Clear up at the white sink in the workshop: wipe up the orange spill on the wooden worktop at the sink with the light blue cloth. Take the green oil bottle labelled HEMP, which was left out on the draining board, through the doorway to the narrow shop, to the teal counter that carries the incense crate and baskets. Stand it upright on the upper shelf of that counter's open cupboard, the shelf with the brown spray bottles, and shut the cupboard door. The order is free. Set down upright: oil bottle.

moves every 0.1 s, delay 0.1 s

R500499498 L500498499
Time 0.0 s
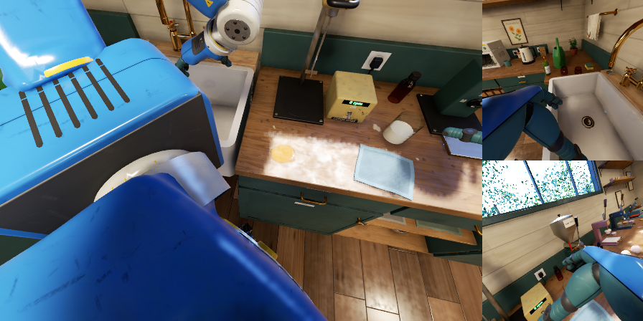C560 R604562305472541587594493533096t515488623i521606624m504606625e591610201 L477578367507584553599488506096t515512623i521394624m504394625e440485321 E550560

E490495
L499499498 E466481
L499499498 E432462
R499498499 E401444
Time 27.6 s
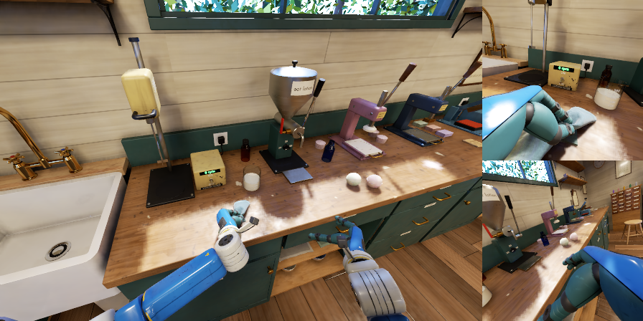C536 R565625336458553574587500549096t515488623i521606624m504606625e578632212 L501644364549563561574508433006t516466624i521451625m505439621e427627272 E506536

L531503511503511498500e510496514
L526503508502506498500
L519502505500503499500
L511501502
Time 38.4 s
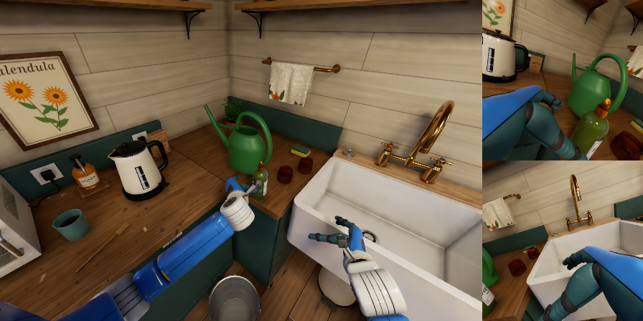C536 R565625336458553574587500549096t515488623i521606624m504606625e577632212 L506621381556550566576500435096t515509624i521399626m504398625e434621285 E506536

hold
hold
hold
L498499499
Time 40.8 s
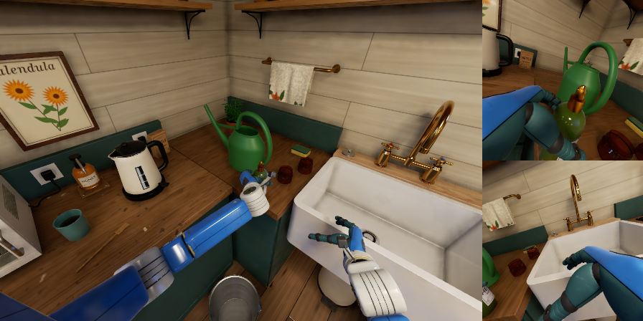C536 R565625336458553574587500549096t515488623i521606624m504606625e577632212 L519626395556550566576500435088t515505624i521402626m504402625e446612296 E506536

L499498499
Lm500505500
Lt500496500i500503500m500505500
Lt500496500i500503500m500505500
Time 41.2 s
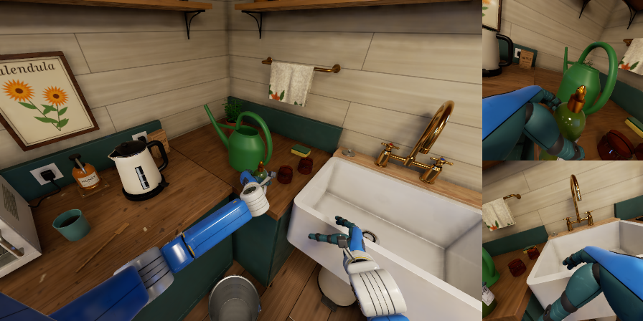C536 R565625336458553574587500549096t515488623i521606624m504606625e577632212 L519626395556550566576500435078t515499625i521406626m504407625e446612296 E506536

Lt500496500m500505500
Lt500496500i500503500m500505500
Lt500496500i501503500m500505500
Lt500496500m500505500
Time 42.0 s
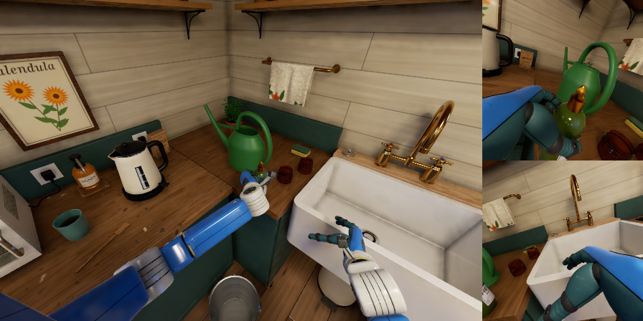C536 R565625336458553574587500549096t515488623i521606624m504606625e577632212 L519626395556550566576500435060t515491625i521413626m504419625e446612296 E506536

Li500503500m499500500
Li500504500
Lm500499500
Li500504500
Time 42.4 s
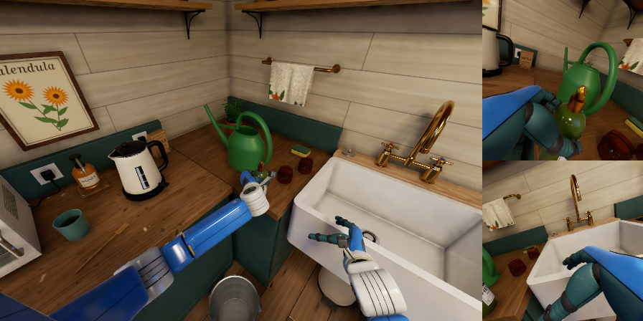C536 R565625336458553574587500549096t515488623i521606624m504606625e577632212 L519626395556550566576500435060t515493625i521417626m504419625e446612296 E506536

Li500504500
Li500504500
Li500505500
Li500505500
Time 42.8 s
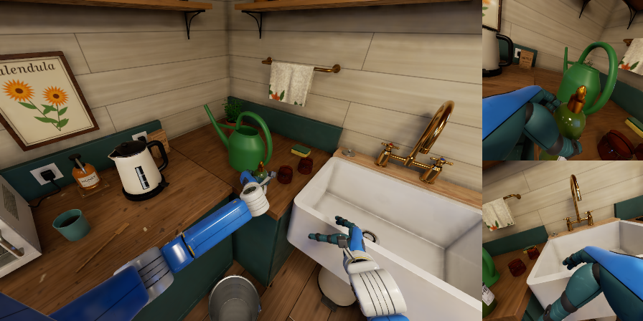C536 R565625336458553574587500549096t515488623i521606624m504606625e577632212 L519626395556550566576500435057t515493625i521422626m504419625e446612296 E506536

Lt500499500i500501500m500501500
Lt501484499i500509498m500505499
Lt502469496i499518496m500510498
Lt503460491i499526493m500513497
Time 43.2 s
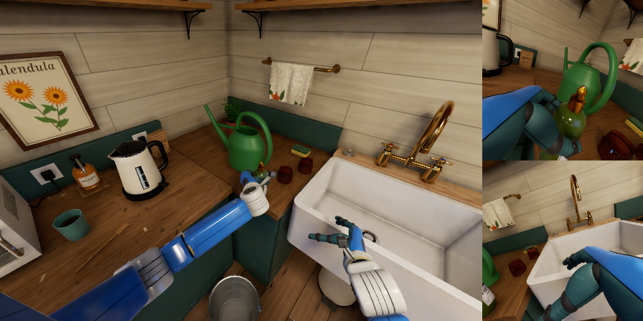C536 R565625336458553574587500549096t515488623i521606624m504606625e577632212 L519626395556550566576500435053t515490625i521423625m504421625e446612296 E506536

hold
Lt503460489i499528492m500515496
Lt503460490
hold
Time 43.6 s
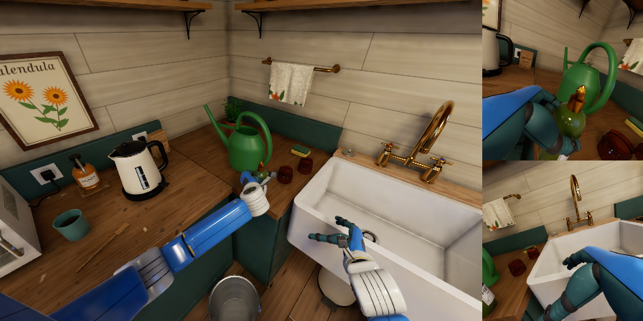C536 R565625336458553574587500549096t515488623i521606624m504606625e577632212 L519626395556550566576500435052t515489624i521423625m504422625e446612296 E506536

hold
hold
hold
hold
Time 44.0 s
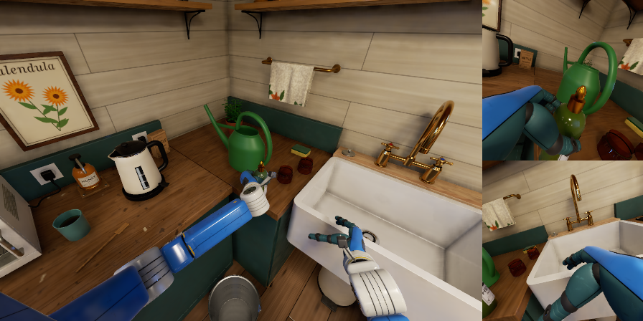C536 R565625336458553574587500549096t515488623i521606624m504606625e577632212 L519626395556550566576500435052t515490625i520424625m504422625e446612296 E506536

hold
L498498500
hold
hold
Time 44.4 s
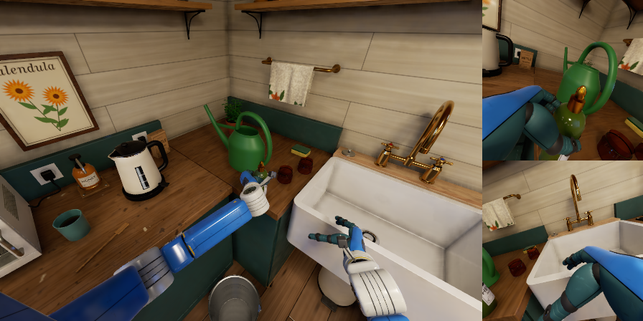C536 R565625336458553574587500549096t515488623i521606624m504606625e577632212 L519626396556550566576500435052t515490625i520424625m504422625e446612296 E506536

hold
L497491498
L495484496
L493474492
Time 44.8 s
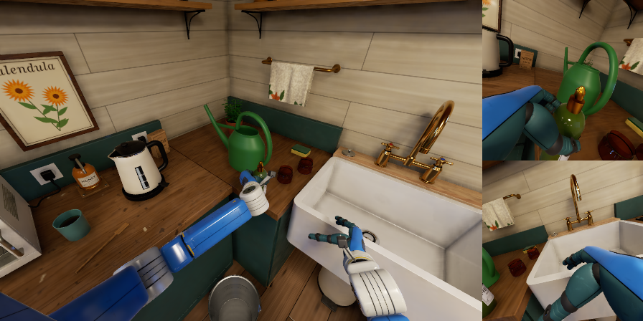C536 R565625336458553574587501549096t515488623i521606624m504606625e577632211 L518624395556551565576500435052t514490625i520424625m503422625e445612296 E506536

L488469485
L479475476e476505494
L471486468e468510486
L465495463e463513478
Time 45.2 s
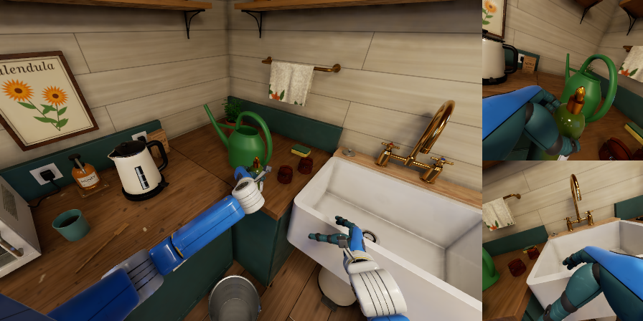C536 R565625336458553574587501549096t515488623i521606624m504606625e577632211 L509615385556550566576500435052t513490625i520424625m503422625e437614293 E506536

L463497460e462513473
L462499459e461512471
L462499459e461509469
L462499459e461507467
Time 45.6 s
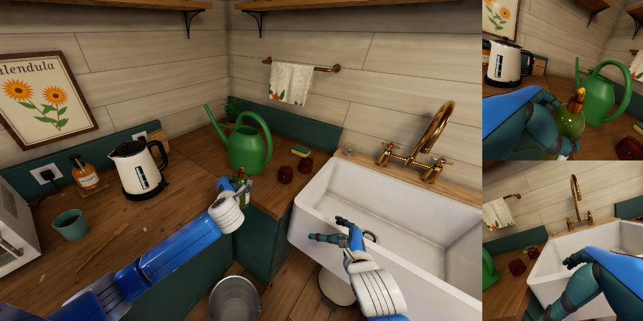C536 R565625336458553574587500549096t515488623i521606624m504606625e578632211 L494616369556550566576500435052t513490625i520424625m503422625e421619281 E506536

L463498460e462503465
L462499459e461501462
L463499460e462497462
L469499466e468495466
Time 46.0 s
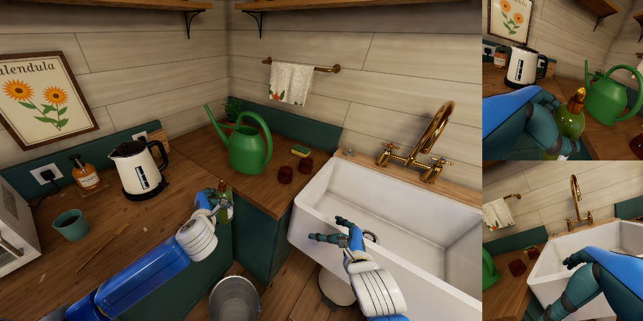C536 R565625336458553574587500549096t515488623i521606624m504606625e578632212 L479616354556550566576500435052t513490625i520424625m503422625e406620266 E506536

L477498474e476494474
L488498485
hold
hold
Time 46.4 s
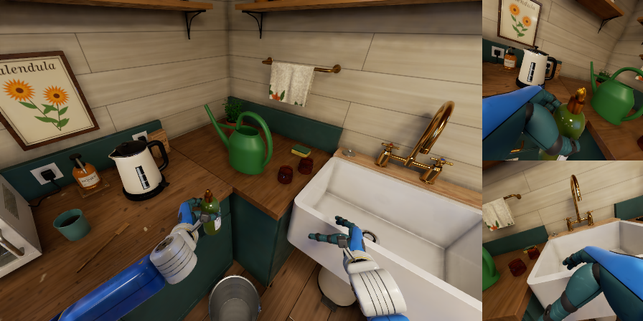C536 R566625336458553574587500549096t515488623i521606624m504606625e578632212 L475617349556550566576500435052t513490625i520424625m503422625e400618259 E506536

hold
hold
hold
hold
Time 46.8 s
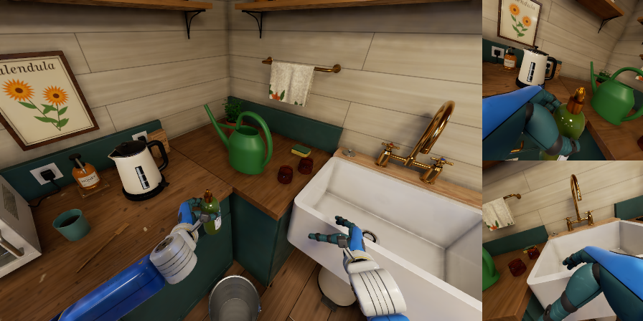C536 R565625336458553574587500549096t515488623i521606624m504606625e578632212 L475617349556550566576500435052t513490625i520424625m503422625e400618259 E506536

L501497498
hold
hold
hold
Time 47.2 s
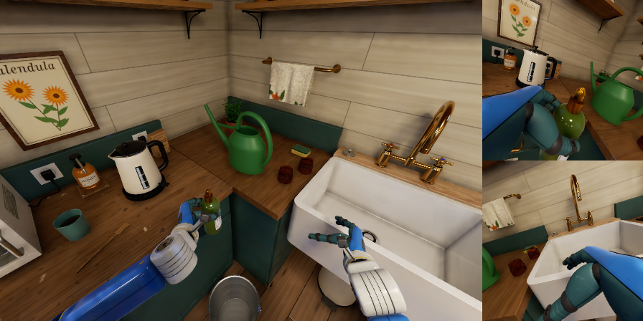C536 R565625336458553574587500549096t515488623i521606624m504606625e578632212 L475617349556550566576500435052t513490625i520424625m503422625e400619259 E506536

L500497497e505506494
Le517516483
Le527523475
Le533525472
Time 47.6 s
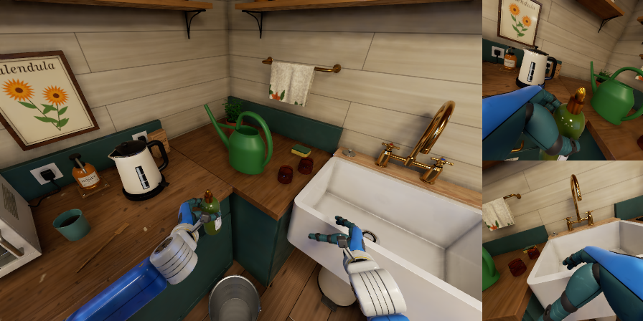C536 R566625336458553574587500549096t515488623i521606624m504606625e578632212 L475617349556550566576500435052t513490625i520424625m503422625e406624253 E506536

Le536523473
Lt506459490i500527493m501514497e539520474
Le541517475
Le543514476
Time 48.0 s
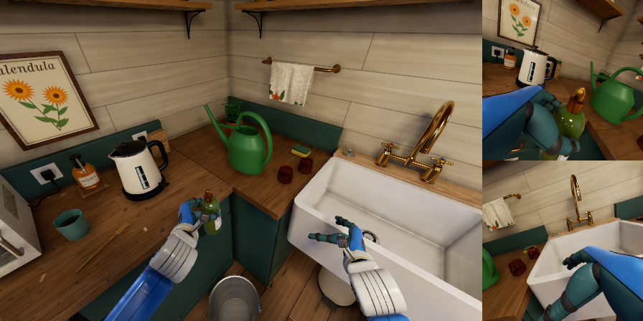C536 R565625336458553574587500549096t515488623i521606624m504606625e578632212 L475617349556550565576500435052t513490625i520424625m504422625e421632242 E506536

Le543511478
Le531507485
hold
hold
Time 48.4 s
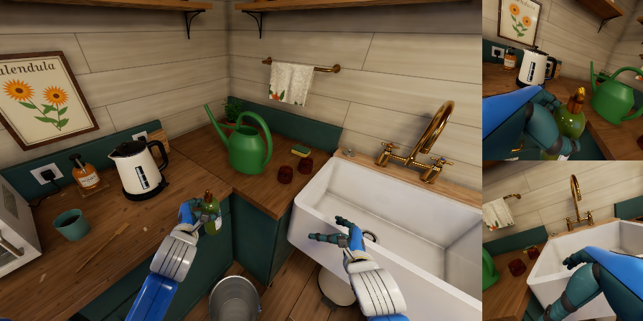C536 R565625336458553574587500549096t515488623i521606624m504606625e578632212 L475617349556550566576500435052t514490625i520424625m504422625e433635236 E506536

hold
B500501502
B499502509
B497504520
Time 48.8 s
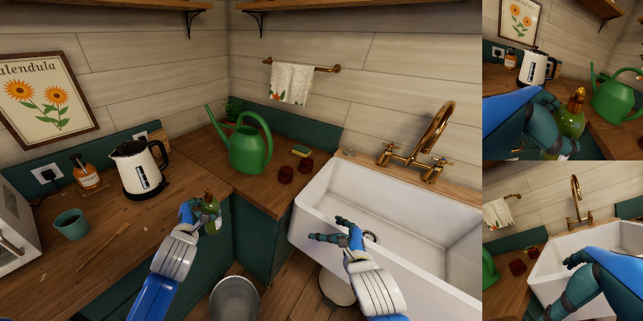C536 R565625336458553574587501549096t515488623i521606624m504606625e577632211 L475617349556550566576500435052t514490625i520424625m504422625e433635237 E506536

B495506531
B494508541
B493509551
B491511560
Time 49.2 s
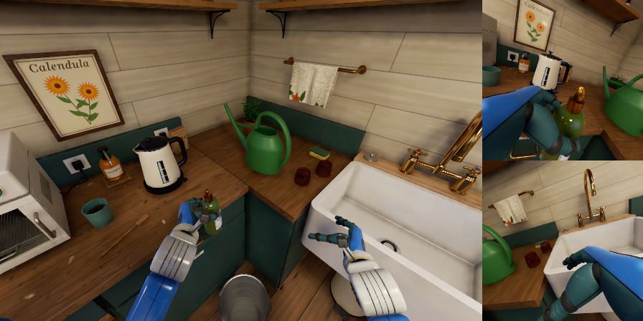C536 R565625336458553574587500549096t515488623i521606624m504606625e578632210 L475617349556550566576500435052t514490625i520424625m504422625e434635238 E506536

B490512567
B489513572
B489514576
B488515580
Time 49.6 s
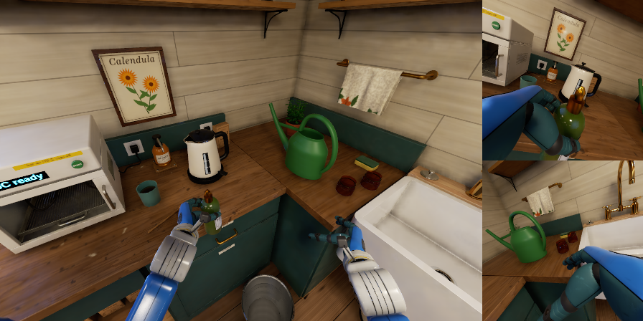C536 R565625336458553574587500549096t515488623i521606624m504606625e578632210 L475617349556550566576500435052t514490625i520424625m504422625e434635238 E506536

B488514581
Lt506459489 B488514582
L500496498 B488514578
B489514575
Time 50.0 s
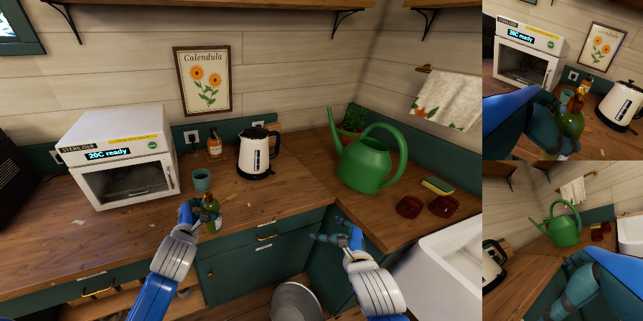C536 R565625336458553574587500549096t515488623i521606624m504606625e578632212 L475617349556550566576500435052t514490625i520424625m504422625e433635236 E506536

B490513570
B491511563
B492510555
B493509545
